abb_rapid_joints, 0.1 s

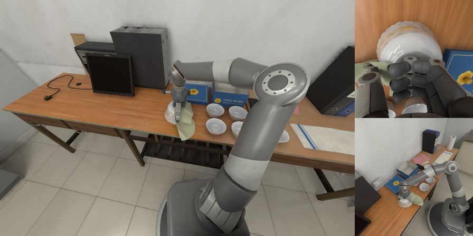R joints 44 37 74 102 -68 78 34, 609 82 817, 17 -4 -99, 96 -21 17, 49, tips 0 -99 173, 30 -27 114, 0 -27 114, -30 -26 116. Torso joints 494. Base. Head -5 48. Camera 16 149 1362, 67 -6 -74, -9 -100 0
MoveAbsJ [43.9,36.6,74.5,101.9,-68.0,77.6,34.3], vmax, fine, tool0;
g_MoveTo 48.8;
Set_thumb [0.0,-99.2,172.5];
Set_index [30.3,-26.9,114.3];
Set_middle [0.0,-27.2,114.4];
Set_ring [-30.3,-25.6,116.2];
Set_torso [494.3];
Set_base [0.0,0.0,0.0];
Set_head [-5.1,48.0];

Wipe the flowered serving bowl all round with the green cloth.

MoveAbsJ [37.6,34.9,68.5,100.0,-68.4,79.2,56.2], vmax, fine, tool0;
g_MoveTo 33.1;
Set_thumb [0.0,-92.3,176.1];
Set_index [30.3,-27.9,114.3];
Set_middle [0.0,-27.2,116.4];
Set_ring [-30.3,-25.6,122.2];
Set_torso [492.7];
Set_base [-0.1,0.0,0.0];
